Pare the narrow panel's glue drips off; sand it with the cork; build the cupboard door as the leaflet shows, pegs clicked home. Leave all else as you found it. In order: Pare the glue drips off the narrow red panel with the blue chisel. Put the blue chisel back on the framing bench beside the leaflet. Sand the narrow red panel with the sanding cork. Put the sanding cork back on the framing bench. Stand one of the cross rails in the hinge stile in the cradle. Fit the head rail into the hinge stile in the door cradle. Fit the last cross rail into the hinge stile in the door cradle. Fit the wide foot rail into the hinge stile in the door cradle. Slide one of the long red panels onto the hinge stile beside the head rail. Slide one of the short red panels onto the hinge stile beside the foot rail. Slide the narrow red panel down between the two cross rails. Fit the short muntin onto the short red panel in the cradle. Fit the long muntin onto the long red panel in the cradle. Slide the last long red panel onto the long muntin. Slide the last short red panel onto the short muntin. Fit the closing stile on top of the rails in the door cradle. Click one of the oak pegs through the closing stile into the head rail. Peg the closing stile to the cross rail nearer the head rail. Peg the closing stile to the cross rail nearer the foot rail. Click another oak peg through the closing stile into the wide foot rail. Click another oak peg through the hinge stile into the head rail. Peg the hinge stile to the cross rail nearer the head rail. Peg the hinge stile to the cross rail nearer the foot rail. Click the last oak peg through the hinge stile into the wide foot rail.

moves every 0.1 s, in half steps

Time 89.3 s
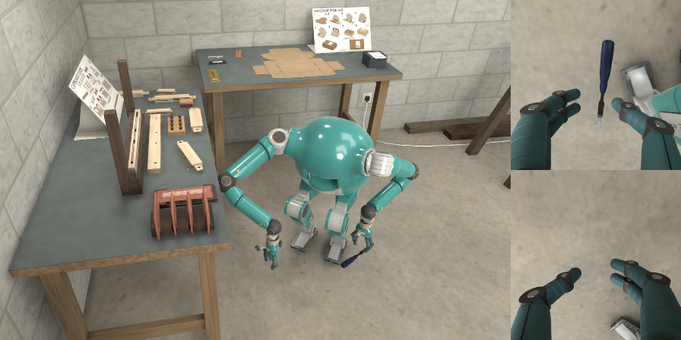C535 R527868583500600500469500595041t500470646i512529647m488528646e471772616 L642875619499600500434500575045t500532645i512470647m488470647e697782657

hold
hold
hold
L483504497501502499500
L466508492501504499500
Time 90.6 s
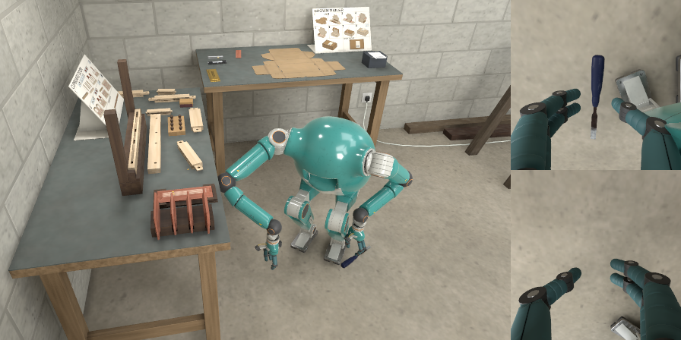C535 R527868583500600500469500595041t500470646i512529647m488528646e471772616 L632880616500600500436500577045t500532645i512470647m488470647e690792655

L493534499499502499500
L494536497
L496536499
L497536500e494516486
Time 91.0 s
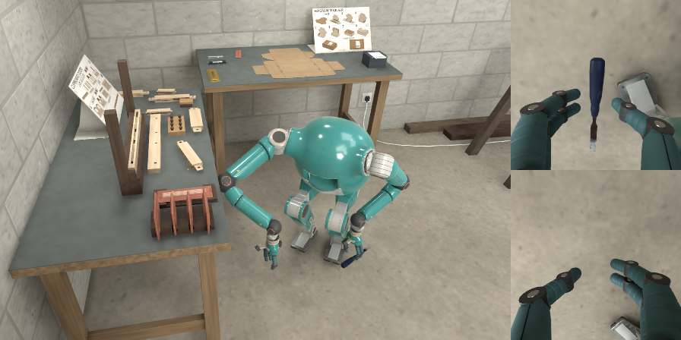C535 R527868583500600500469500595041t500470646i512529647m488528646e471772616 L631888616501600500437501578045t500532645i512470647m488470647e687796654

L500536500
L501532499
L499528499
L500524500
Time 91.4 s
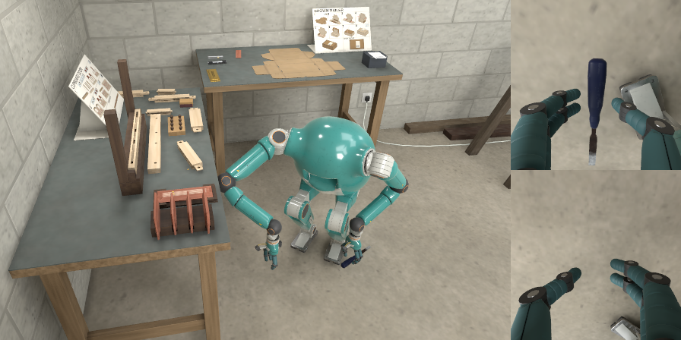C535 R527868583500600500469500595041t500470646i512529647m488528646e471772616 L631895616500600500437501578045t500532645i512470647m488470647e686799652

L501518501
L500514500
L499514499
hold
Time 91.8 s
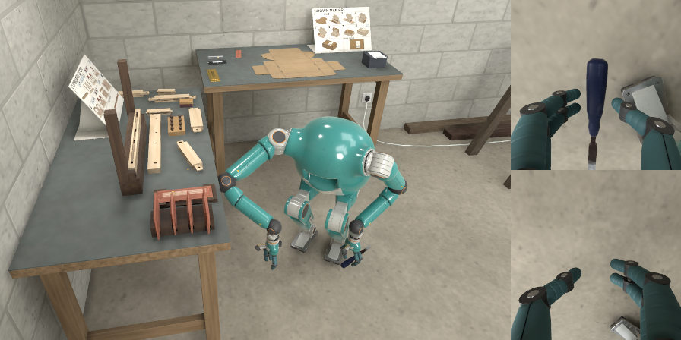C535 R527868583500600500469500595041t500470646i512529647m488528646e471772616 L631899616500600499437501578045t500532645i512470647m488470647e685800651

L501502501
hold
hold
L511500508t500496500i500505500m500505500
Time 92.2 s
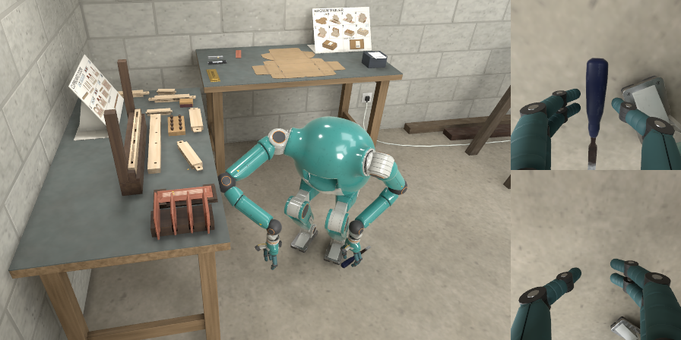C535 R527868583500600500469500595041t500470646i512529647m488528646e471772616 L631899616500600499437501578044t500531645i512470647m488470647e685800651

L522500518t500495500
L527500521t500499500i500501500m500501500
L527500521t500494499i500505499m500505499
L527500521t500499500i500501500m500501500
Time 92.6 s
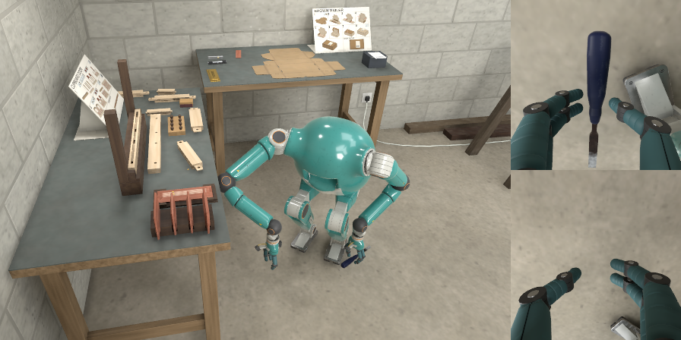C535 R527868583500600500469500595041t500470646i512529647m488528646e471772616 L637899621500600500437501578034t500526645i512475646m488475646e688796654

L523500519t500495499i500504499m500504499
L513500510t500501500i500499500m500499500
Li500499500m500499500
L500500500
hold
Lt500497500i500503500m500503500
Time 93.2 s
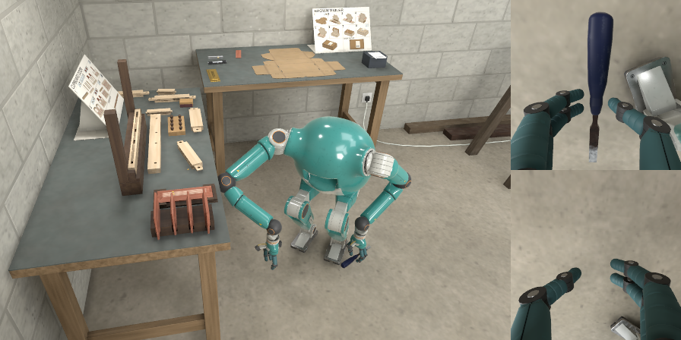C535 R527868583500600500469500595041t500470646i512529647m488528646e471772616 L640899623500600499437501578034t500526645i512475646m488475646e689793655

Lt500496500i500504500m500504500
Li500504500m500504500
Lt500496500i500504500m500504500
Lt500496500i500504500m500504500
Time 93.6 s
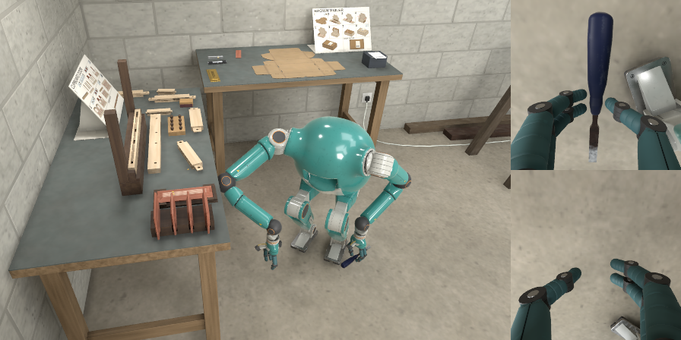C535 R527868583500600500469500595041t500470646i512529647m488528646e471772616 L640899623500600500437501578024t500521645i512480646m488480646e689793655

Li500504500m500504500
Lt500496500i500504500m500504500
Li500504500m500504500
Lt500496500i500504500m500504500
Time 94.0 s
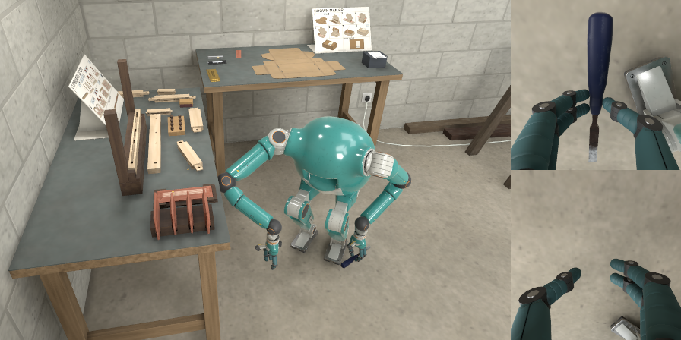C535 R527868583500600500469500595041t500470646i512529647m488528646e471772616 L640899623500600500437501578017t500518645i512483647m488484646e689793655

Lt500501500i500499500m500504500
Li500499500m500504500
Lt500490496i500508497m500506497
Lt500479491i500517494m500513494
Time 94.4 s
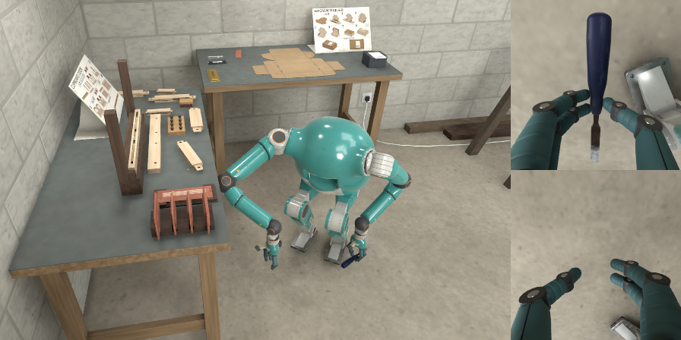C535 R527868583500600500469500595041t500470646i512529647m488528646e471772616 L640899623500600500437501578014t500517645i512485646m488487646e689793655

Lt500472486i500522491m500519491
Lm500519491
Lm500520491
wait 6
L500498500
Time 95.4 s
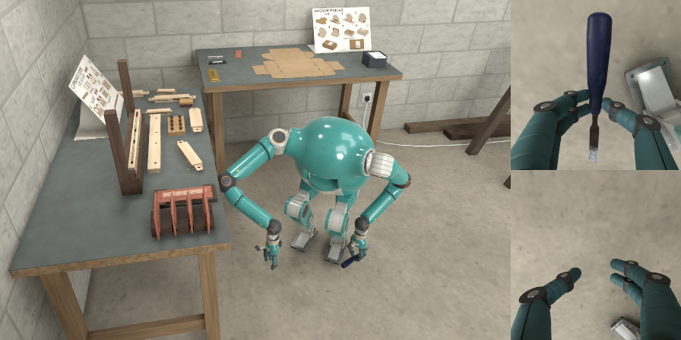C535 R527868583500600500469500595041t500470646i512529647m488528646e471772616 L640899623500600499437501578012t500515644i512485646m488487646e689793655

L500490500e508496494
L500480500
L500476500
L500476500
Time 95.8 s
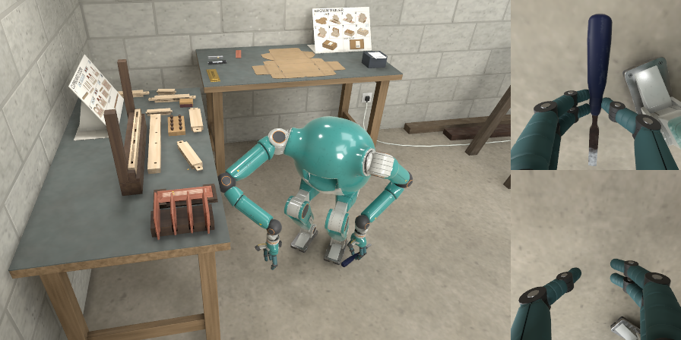C535 R527868583500600500469500595041t500470646i512529647m488528646e471772616 L640896623500600500437501578012t500515644i512485646m488487646e691792655

L500476500
L500478500
L500488500
hold
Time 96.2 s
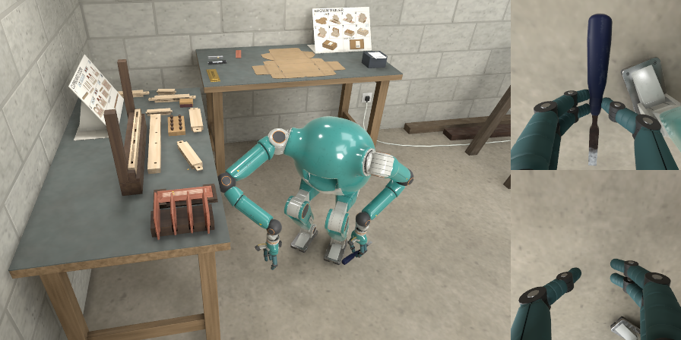C535 R527868583500600500469500595041t500470646i512529647m488528646e471772616 L640892623500600500437501578012t500515644i512485646m488487646e692790656

hold
L507492484
L518484464i500522490
L530476443
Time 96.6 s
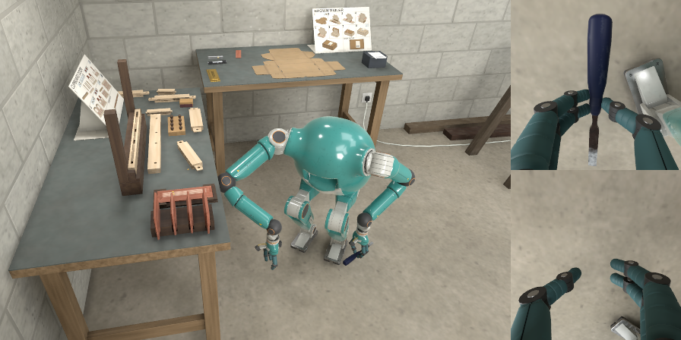C535 R527868583500600500469500595041t500470646i512529647m488528646e471772616 L641890619500600500437501578012t500515644i512485646m488487646e694790654

L538470426e542494446
L540466413
L537464410
L525464408
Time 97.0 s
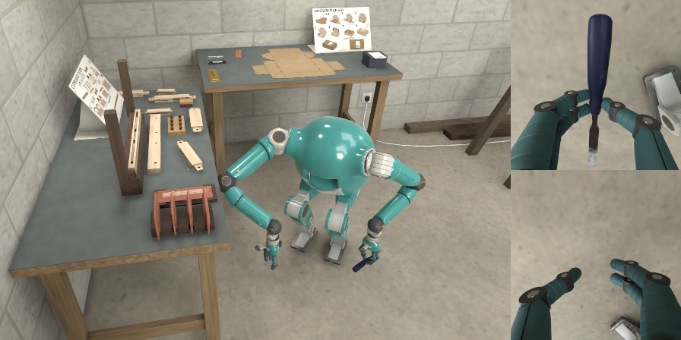C535 R527868583500600500469500595041t500470646i512529647m488528646e471772616 L650883601500600500437501577012t500515644i512485646m488487646e703788642

L510464404
L500464402500502500500e516516421
L494464400e510518415
L491466403e500520419
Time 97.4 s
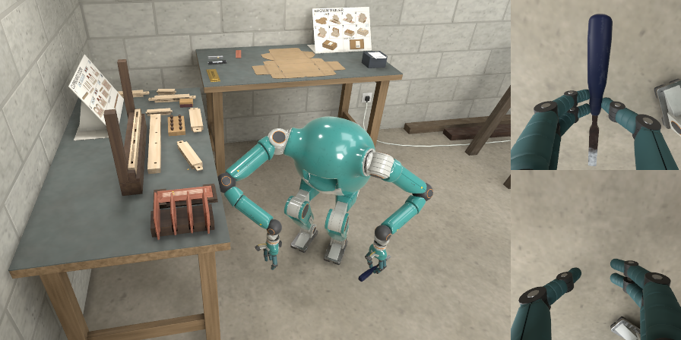C535 R527868583500600500469500595041t500470646i512529647m488528646e471772616 L651875579500600500437500578012t500515644i512485646m488487646e706792624

L491466403
L493466404
L493468415
L495476434
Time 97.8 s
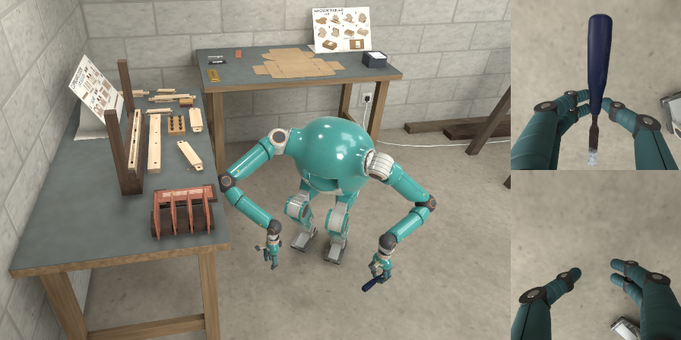C535 R527868583500600500469500595041t500470646i512529647m488528646e471772616 L649868561500600500437500578012t500515644i512485646m488487646e704795608

L495484453
L500492477
hold
L500500500499500501500
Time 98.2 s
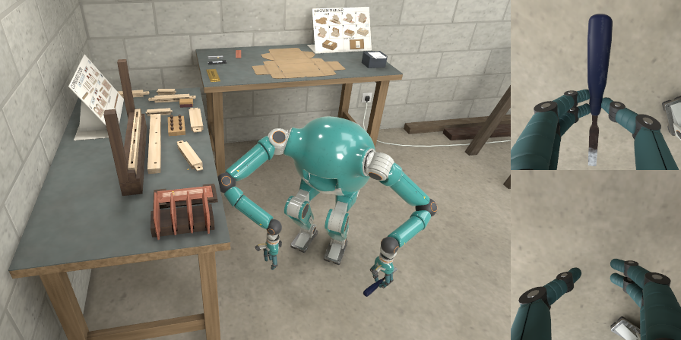C535 R527868583500600500469500595041t500470646i512529647m488528646e471772616 L648865552500600500437500578012t500515644i512485646m488487646e703796603

hold
hold
L500498500
R500498500 L500496500
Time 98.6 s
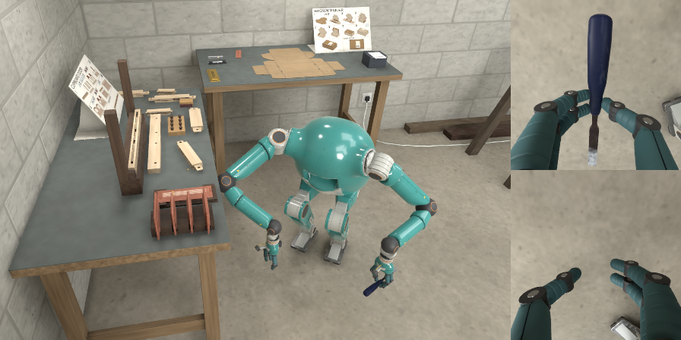C535 R527868583500600500469500595041t500470646i512529647m488528646e471772616 L648865552500600500437500578012t500515644i512485646m488487646e703796603

R500490500e503490500 L500490500e500492500
R500482500e503482503 L500482500e497488503
R500476500e504478507 L500476500e496484504
R500472500e506476508 L500472500e497480506
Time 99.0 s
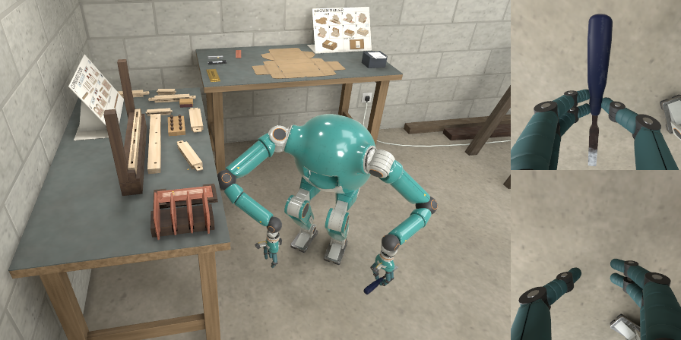C535 R527864583500600500469500595041t500470646i512529647m488528646e471769617 L648861552500600500437500578012t500515644i512485646m488487646e703793604

R500464500e507466510 L500464500e497472506
R500460500e507458510 L500458500e496468504
R500454500e507456510 L499454499e497464506
R500448500e506452511 L499448499e499462504
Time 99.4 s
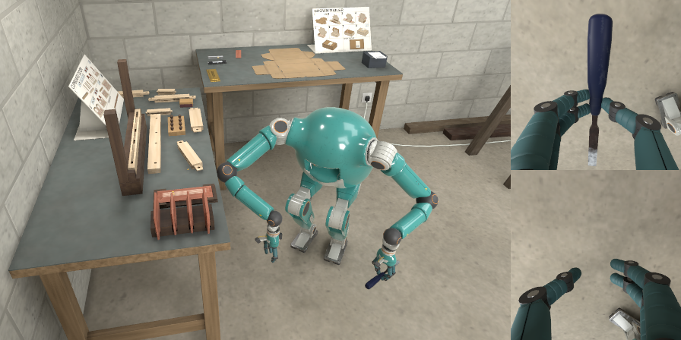C535 R527854582500600500469500595041t500470646i512529647m488528646e472760619 L648851552500600499437500578012t500515644i512485646m488487646e702786605

R500452500e507452510 L500450500e497462506
R500456500e510454510 L500456500e497462506
R500456500e510454510 L500456500499500501500e497460506
R499458499e509456508 L500458500e497462506
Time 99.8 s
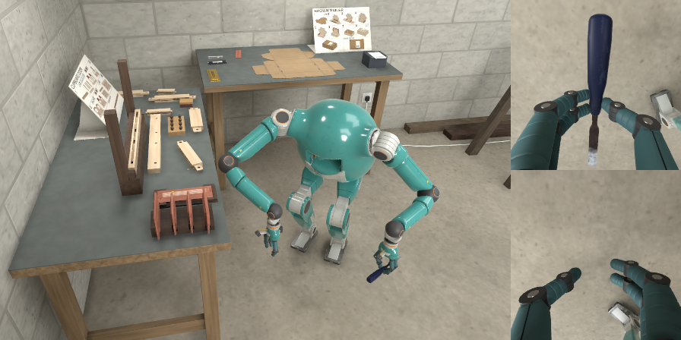C535 R527843582500600499469501595041t500470646i512529647m488528646e474749622 L648841552499600499437500578012t500515644i512485646m488487646e702778606

R499458499499500501500e509456508 L500460500t500476488i500522489e496464504
R500462500e509458508 L500462500e494464503
R500462500e509458508 L501460499e496464501
R500462500e509458508 L500460497e496464501
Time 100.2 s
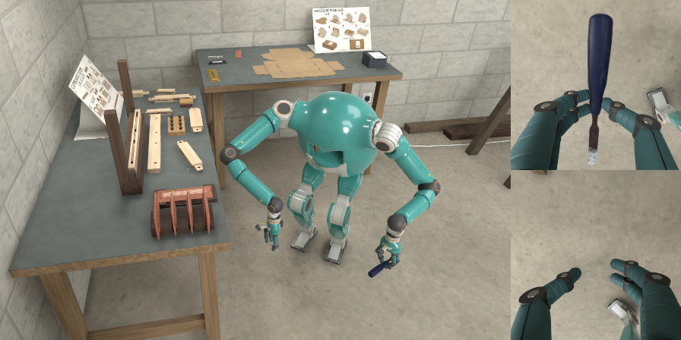C535 R527834582499600499469501595041t500470646i512529647m488528646e476740623 L648832552499600499437500578012t500515644i512485646m488487646e701770607

R500460500e509456508 L499458499e496464501
R500460500e509458508 L500460500e496464504
R500458500e507458507 L501458501e497464503
R500464500e507462507 L500464500e497466503
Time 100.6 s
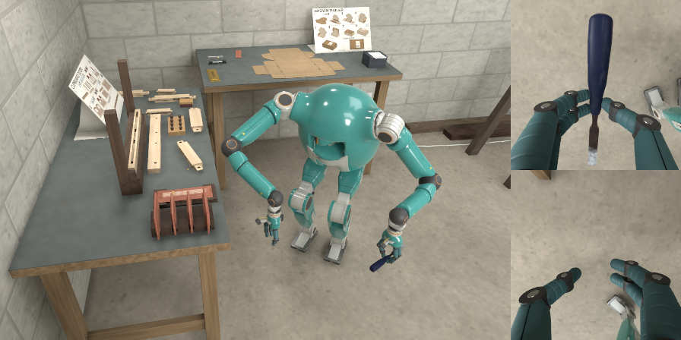C535 R527825582499600499469501595041t500470646i512529647m488528646e478730625 L648823552499600499437500578012t500515644i512485646m488487646e700761608

R500466500e507462507 L500464500e497466503
R500460500e506460506 L500458500e497464503
R500458500e506458506 L500458500e497464503
R500460500e506460506 L500462500e496464501
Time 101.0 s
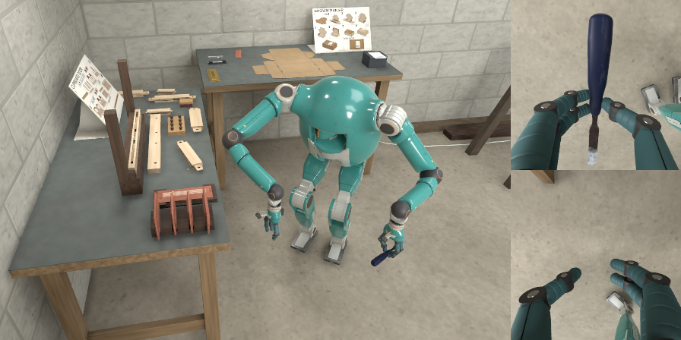C535 R527817582499600499469501595041t500470646i512529647m488528646e479721626 L648814552499600499437500578012t500515644i512485646m488487646e699754608

R500464500e506462506 L500462500e496466501
R500464500e506462506 L500462500e499466501
R500458500e503460506 L500458500e499464501
R500458500e503460506 L500458500e499464501
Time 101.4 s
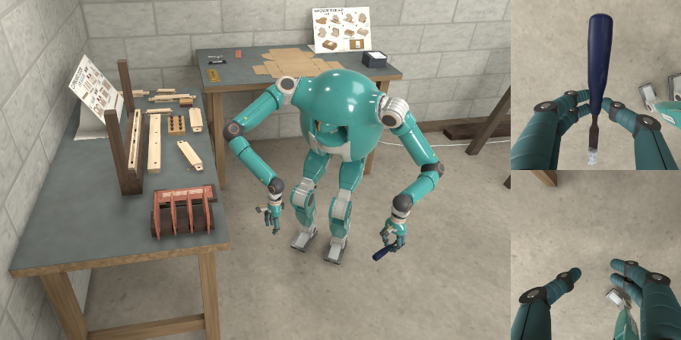C535 R527808582499600499469501595041t500470646i512529647m488528646e480713627 L648806552499600499437500578012t500515644i512485646m488487646e699746609

R500460500e504462504 L500460500e496466501
R500458500e504460504 L500458500e496466501
R499460499e504460504 L500458500e497464500
R499460499e504460504 L500458500e497464500
